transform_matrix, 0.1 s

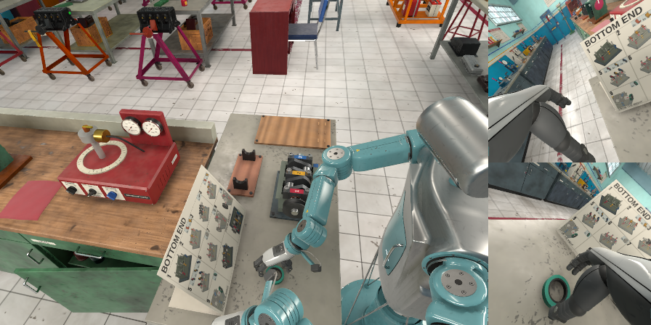R 471 182 30, 0 0 -100, 91 41 0, 75, tips 15 2 125, 24 91 126, 6 92 125. L 496 431 195, 1 -11 -99, -88 -47 4, 96, tips 15 12 123, 23 -101 126, 6 -106 125. Base. Camera 354 581 938, 30 -65 -70, -93 -36 -7
right matrix: -0.408 0.913 0.004 0.471 0.913 0.408 -0.004 0.182 -0.005 0.002 -1.000 0.030; gripper: 0.075; thumb: 0.015 0.002 0.125; index: 0.024 0.091 0.126; middle: 0.006 0.092 0.125
left matrix: 0.475 -0.880 0.015 0.496 -0.874 -0.474 -0.105 0.431 0.100 0.037 -0.994 0.195; gripper: 0.096; thumb: 0.015 0.012 0.123; index: 0.023 -0.101 0.126; middle: 0.006 -0.106 0.125
base: 0.000 0.000 0.000

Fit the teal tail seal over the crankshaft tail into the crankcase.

right matrix: -0.408 0.913 0.004 0.471 0.913 0.408 -0.004 0.182 -0.006 0.002 -1.000 0.030; index: 0.024 0.092 0.126; middle: 0.006 0.091 0.125
left matrix: 0.453 -0.892 0.002 0.499 -0.892 -0.453 -0.009 0.453 0.009 0.002 -1.000 0.202; thumb: 0.016 0.012 0.123; index: 0.024 -0.105 0.124; middle: 0.006 -0.107 0.125
